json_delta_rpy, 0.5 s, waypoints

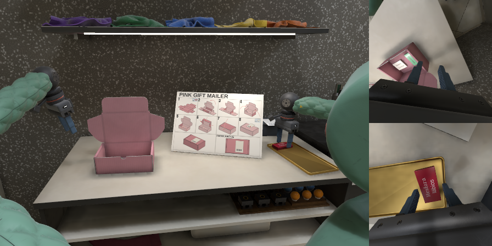R 765 -598 28, 0 0 -100, 100 -9 0, 59. L 969 347 182, 9 -25 -96, 91 42 -2, 40. Base. Camera -30 325 505, 86 -41 -32, -43 -90 0

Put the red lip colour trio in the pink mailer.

{"right": {"position": {"x": -0.4, "y": 0.9, "z": -6.2}, "rotation": {"roll": -0.1, "pitch": 0.3, "yaw": 0.0}, "grip": 0.47}, "left": {"position": {"x": -0.2, "y": 0.3, "z": -0.1}, "rotation": {"roll": -0.1, "pitch": 0.0, "yaw": 0.0}}, "base": {"forward": -0.1, "left": 0.0, "turn_left": 0.0}}
